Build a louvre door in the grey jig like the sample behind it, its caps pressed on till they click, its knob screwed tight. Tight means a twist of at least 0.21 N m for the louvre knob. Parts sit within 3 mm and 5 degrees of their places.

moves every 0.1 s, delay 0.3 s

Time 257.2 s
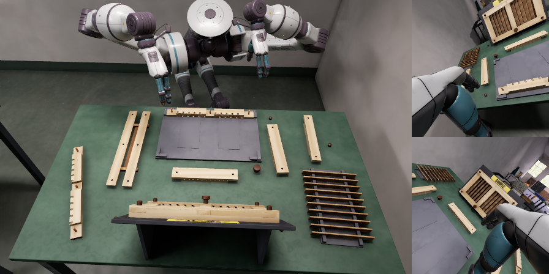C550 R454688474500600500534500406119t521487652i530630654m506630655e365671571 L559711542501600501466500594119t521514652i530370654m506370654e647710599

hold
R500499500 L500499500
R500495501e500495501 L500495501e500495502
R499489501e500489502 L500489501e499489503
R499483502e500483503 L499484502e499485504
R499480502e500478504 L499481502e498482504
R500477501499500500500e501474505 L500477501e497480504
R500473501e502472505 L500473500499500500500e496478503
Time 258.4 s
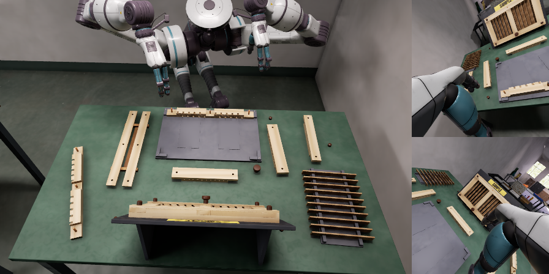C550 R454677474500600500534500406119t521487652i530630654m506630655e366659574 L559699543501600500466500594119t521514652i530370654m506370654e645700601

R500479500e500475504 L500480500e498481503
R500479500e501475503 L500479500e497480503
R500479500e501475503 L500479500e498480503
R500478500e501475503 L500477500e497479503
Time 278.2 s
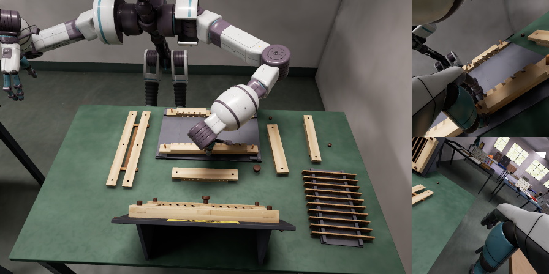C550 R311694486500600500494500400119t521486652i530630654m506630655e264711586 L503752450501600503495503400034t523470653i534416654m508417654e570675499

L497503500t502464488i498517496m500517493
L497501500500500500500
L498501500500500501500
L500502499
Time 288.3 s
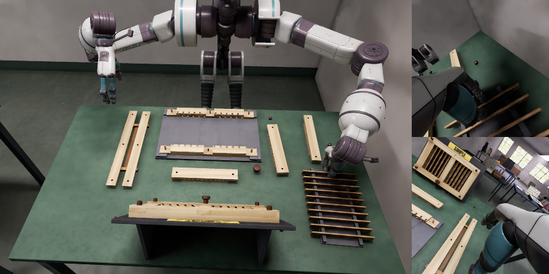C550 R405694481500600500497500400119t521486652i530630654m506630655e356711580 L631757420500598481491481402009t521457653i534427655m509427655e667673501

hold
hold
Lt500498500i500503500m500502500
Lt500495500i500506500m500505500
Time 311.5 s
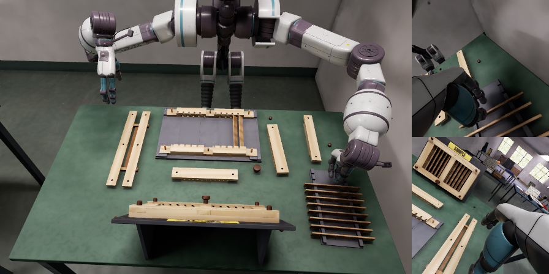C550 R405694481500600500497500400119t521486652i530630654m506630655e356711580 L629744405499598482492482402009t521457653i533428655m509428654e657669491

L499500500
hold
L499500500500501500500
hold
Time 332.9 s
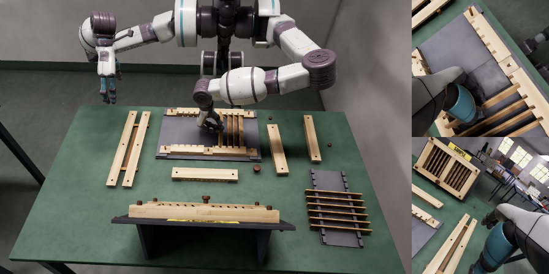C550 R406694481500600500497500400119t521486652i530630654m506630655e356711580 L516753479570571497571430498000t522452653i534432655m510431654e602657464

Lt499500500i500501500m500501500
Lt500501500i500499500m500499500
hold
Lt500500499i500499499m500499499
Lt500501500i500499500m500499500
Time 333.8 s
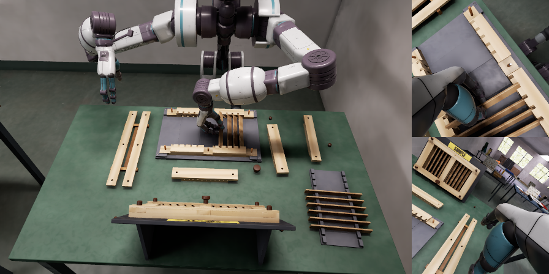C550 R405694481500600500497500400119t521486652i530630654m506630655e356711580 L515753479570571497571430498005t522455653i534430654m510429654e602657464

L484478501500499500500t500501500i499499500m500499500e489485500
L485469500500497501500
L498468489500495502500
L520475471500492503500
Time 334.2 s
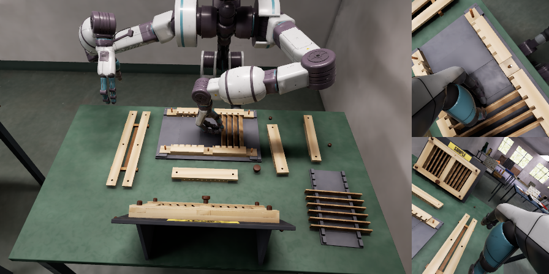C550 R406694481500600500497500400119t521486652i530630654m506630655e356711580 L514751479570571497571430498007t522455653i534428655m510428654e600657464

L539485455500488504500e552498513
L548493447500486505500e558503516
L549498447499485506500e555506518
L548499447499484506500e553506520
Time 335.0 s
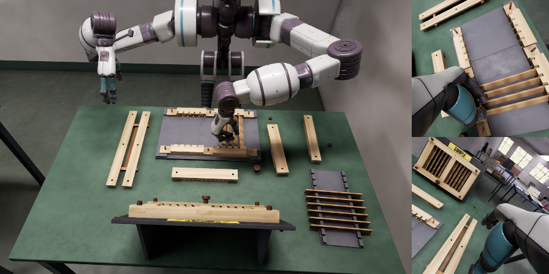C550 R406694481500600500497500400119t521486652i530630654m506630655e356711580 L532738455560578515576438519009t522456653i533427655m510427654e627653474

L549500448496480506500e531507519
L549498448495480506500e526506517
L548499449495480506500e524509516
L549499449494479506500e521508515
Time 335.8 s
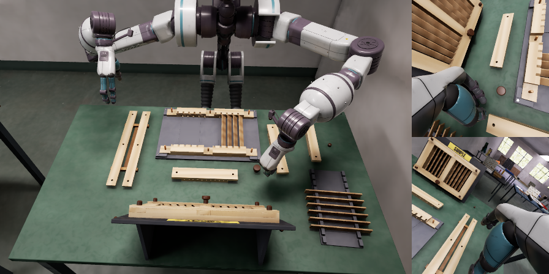C550 R405694481500600500497500400119t521486652i530630654m506630655e356711580 L571737414531589532563455563009t522456653i533427655m510427654e653660489

L547500450492482503500
L547500450492482502500
L547500450493483502500e494505494
L546500450493484501500e489503490
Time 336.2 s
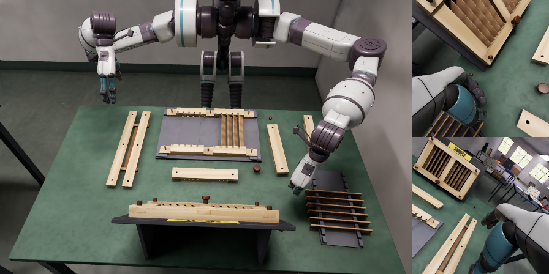C550 R405694481500600500497500400119t521486652i530630654m506630655e356711580 L590737394517593531545464582009t522456653i533427655m510427654e656662492

L544502451493486501500e486505488
L542507453494488500500
L534515462495490500500
L520525476496493499500
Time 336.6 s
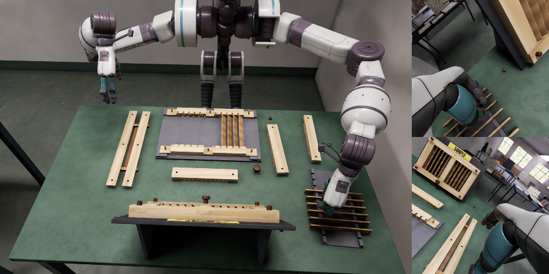C550 R406694481500600500497500400119t521486652i530630654m506630655e356711580 L610737374506596526524473593009t522456653i533427655m510427654e654665490

L508530489497496499500
L501530496
L499523499
L498512500
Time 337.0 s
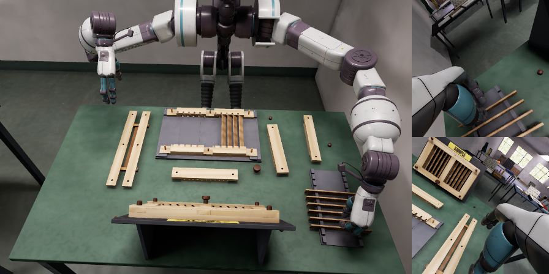C550 R405694481500600500497500400119t521486652i530630654m506630655e356711580 L624742359502598521510479597009t522456653i533427655m510427654e648670484

hold
hold
hold
L500505500499500500500e501498500
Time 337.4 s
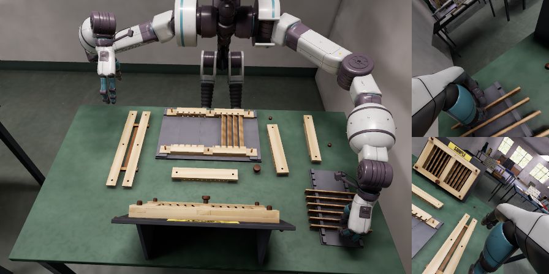C550 R405694481500600500497500400119t521486652i530630654m506630655e356711580 L625751358502598520509480598009t522456653i533427655m510427654e647675483

L501512501
L501515502
L501513501
L501509501
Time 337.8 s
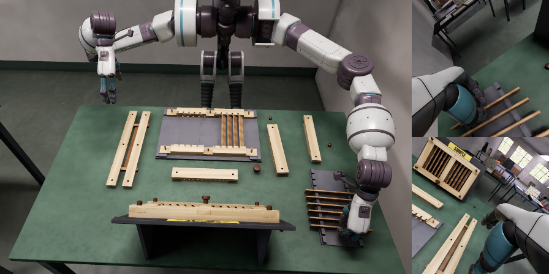C550 R405694481500600500497500400119t521486652i530630654m506630655e356711580 L624752358503598519509481598009t522456653i533427655m510427654e647675484

hold
hold
hold
Lt500498500i500504500m500503500
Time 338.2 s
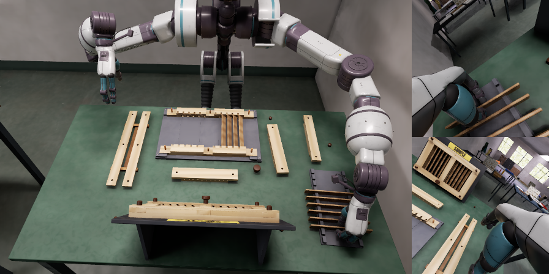C550 R405694481500600500497500400119t521486652i530630654m506630655e356711580 L625757359503598519509481598009t522456653i533427655m510427654e648677484

Lt500496500i500505500m500504500
Li500506500m500504501
Lt500501500i500501499m499502500
Lt500495498i499504498m499502498
Lt501488496i499506497m499505497
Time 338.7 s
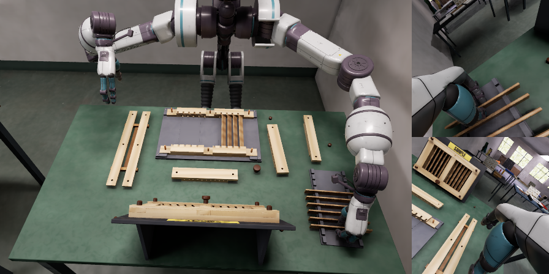C550 R405694481500600500497500400119t521486652i530630654m506630655e356711580 L625757359503598519509481598005t522455653i534430655m510429654e648677484

Lt502482494i498508497m499507496
Lt502484495
Li498509497
L500498500t502486495
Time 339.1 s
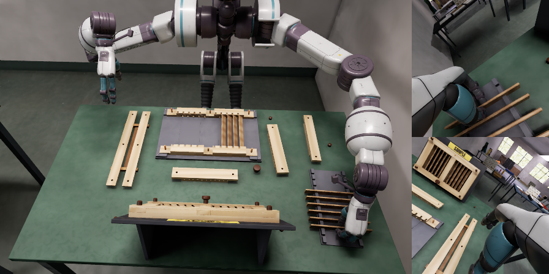C550 R405694481500600500497500400119t521486652i530630654m506630655e356711580 L625757358503598519509481598003t521454653i534431654m509431654e648677484

L500491500
L500483500
L500475501
L498472502500502500500
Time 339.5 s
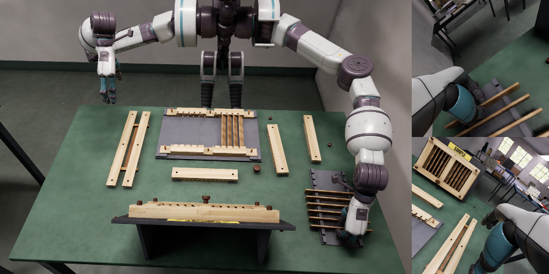C550 R405694481500600500497500400119t521486652i530630654m506630655e356711580 L625757358502598519509481598001t521452652i533431655m508431654e648677484

L492465508501505500500e505481503
L483461516503508500500
L469470529505510499500
L458486541506512499500
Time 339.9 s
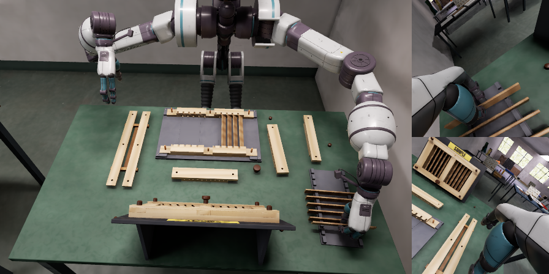C550 R405694481500600500497500400119t521486652i530630654m506630655e356711580 L625748359503598519510481598000t521452652i533431655m508431654e649673485

L452496547506514499500e513490511
L452499548506515499500e510489509
L451498547507516498500
L450500548508517497500
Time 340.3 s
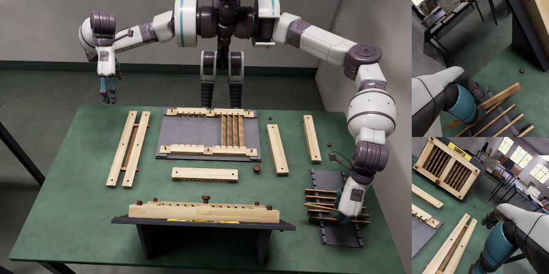C550 R405694481500600500497500400119t521486652i530630654m506630655e356711580 L616737367506597522520477595000t521452652i533431655m508431654e653666489

L450498547508518497500
L450499548508519497500e495494496
L450500549508519496500e490490494
L450499549507519495500
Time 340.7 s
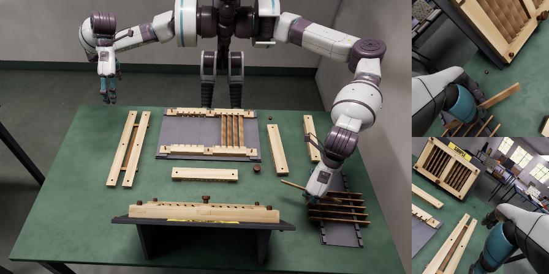C550 R406694481500600500497500400119t521486652i530630654m506630655e356711580 L594736388516595528541468585000t521452652i533431655m508431654e656663492

L449500549507520495500
L449499548507520495500e480492486
L449500549507520494500
L450499549506519493500t501487496
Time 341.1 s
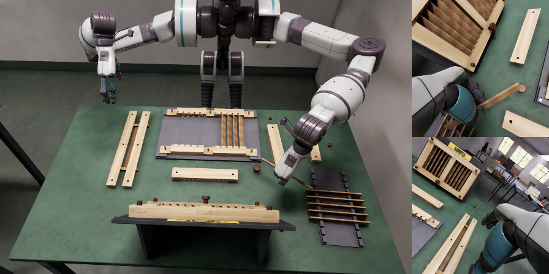C550 R406694481500600500497500400119t521486652i530630654m506630655e356711580 L575736408529591530559458569000t521452652i533431655m508431654e653660490

L449501551505519493500e469493481
L449500550504519494500e466490481
L449500551504519494500e461489480
L450498550503518493500e457488480
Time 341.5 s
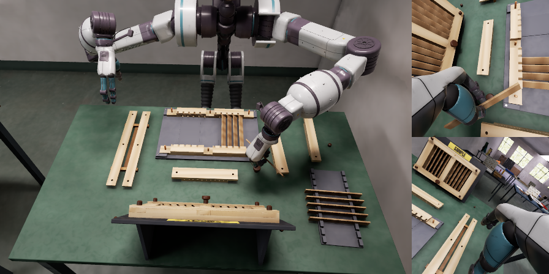C550 R406694481500600500497500400119t521486652i530630654m506630655e356711580 L556735427545585527571448547000t521452652i533431655m508431654e645657483

L450499551503517493500e454491480
L451500551503516494500e450493481
L451499550502515495500e448492483
L452500550501514495500e445492485
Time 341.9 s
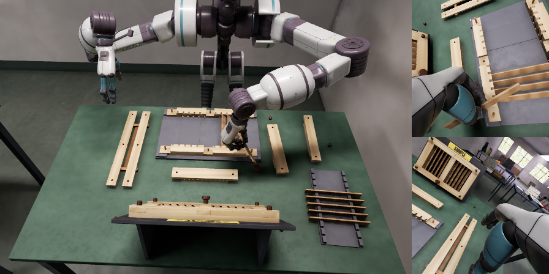C550 R406693481500600500497500400119t521486652i530630654m506630655e356711580 L536734446558579517575439525000t521452652i533431654m508431654e630652475

L454503549501512495500e443494487
L459508545501510496500
L473516532500507497500
L489526519500505498500
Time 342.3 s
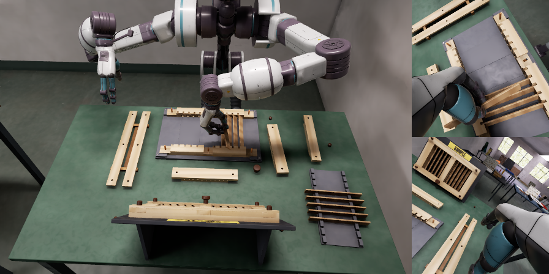C550 R405694481500600500497500400119t521486652i530630654m506630655e356711580 L517734465567574505573432507000t521452652i533431654m508431654e609648468

L501529508
L506527502
L504516499
Le501500500
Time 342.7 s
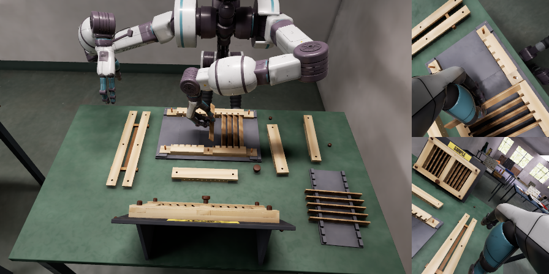C550 R405694481500600500497500400119t521486652i530630654m506630655e356711580 L505740479572570497570428498000t521452652i533431654m508431654e592650464

hold
hold
hold
L501502500498500501500
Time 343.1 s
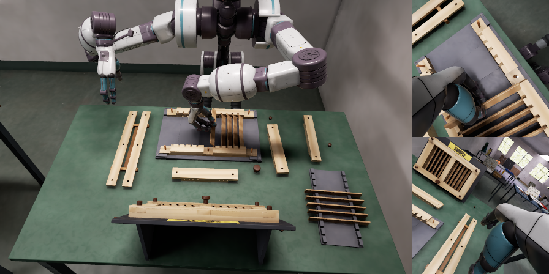C550 R406694481500600500497500400119t521486652i530630654m506630655e356711580 L506747479571570497570428498000t521452652i533431654m508431654e592654463

L500503500497500502500
L500505501497500501500
L501505501498500500500
L501505501498499500500
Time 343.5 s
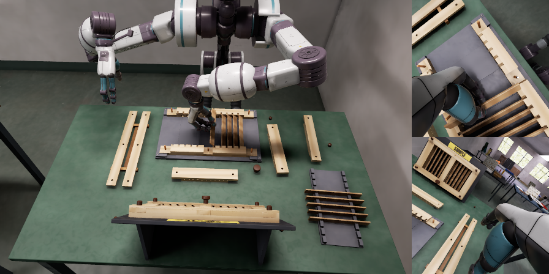C550 R405694481500600500497500400119t521486652i530630654m506630655e356711580 L506747479571570496570429498000t521452652i533432654m508431654e592654463

L500503500
L500503501499500500500
L501503501499502500500
L502502503
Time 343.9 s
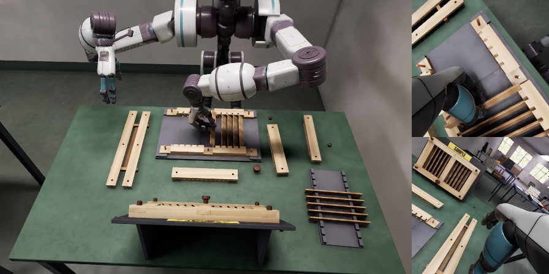C550 R405694481500600500497500400119t521486652i530630654m506630655e356711580 L506749479571571494571429501000t521452652i533432654m508431654e592654463

L502501503
L501501502501500500500
L501502501502500500500
L500502501503500500500
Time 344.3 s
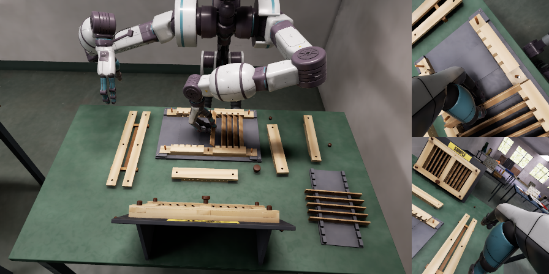C550 R405694481500600500497500400119t521486652i530630654m506630655e356711580 L507750480570571492571429501000t521452653i533432654m508431654e592654463

L500502500
L501502500502500500500
L502503500502499500500
L504504499
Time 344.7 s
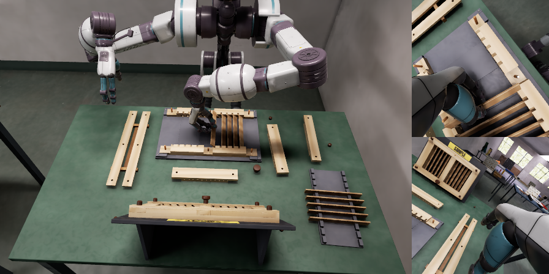C550 R405694481500600500497500400119t521486652i530630654m506630655e356711580 L507751480570571494571430500000t521452652i533432654m508431654e592655463

L505505499501498500500
hold
L502501500
hold
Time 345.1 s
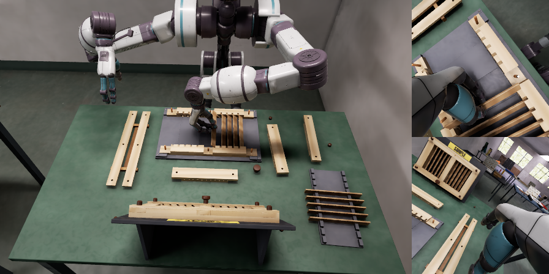C550 R405694481500600500497500400119t521486652i530630654m506630655e356711580 L508752480570571496571430499000t521452653i533432654m508431654e593657463

hold
hold
Lt501493498i499504499m500504499
Lt501500500i500501500m500501500
Lt500501500i500499500m500499500
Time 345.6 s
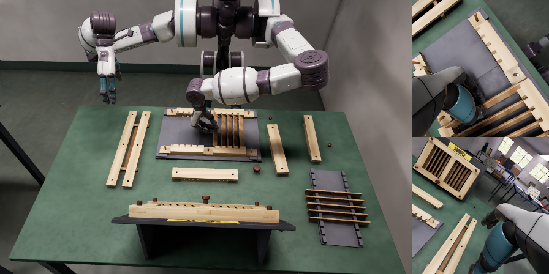C550 R405694481500600500497500400119t521486652i530630654m506630655e356711580 L509753480570571497571430499000t521452653i533432654m508431654e595657463

hold
Lt500500499i500499500m500499500
L500500500t500501500i500499500m500499500
Lt500501500
Lm500499499
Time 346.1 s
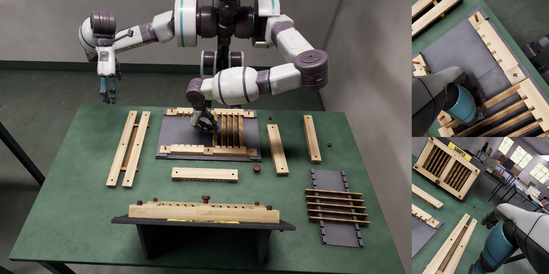C550 R405694481500600500497500400119t521486652i530630654m506630655e356711580 L509753480570571497571430499004t521454653i533430655m508430654e595657463

L496496500i500499500
L488488501i500498500m500499500
L484478501t501501500
L485469500500498501500e493483502
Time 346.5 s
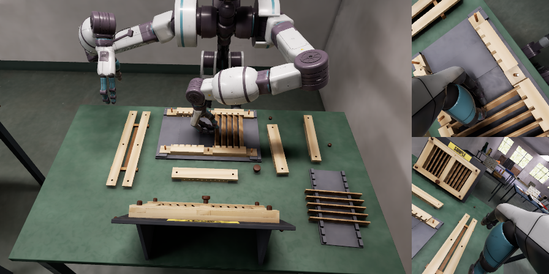C550 R405694481500600500497500400119t521486652i530630654m506630655e356711580 L509753480570571497571430499006t520455653i533430655m508429654e595657463

L500468489500495502500e510481505
L522474472500491503500e536486508
L542487458501488504500e558497511
L550492450500486506500
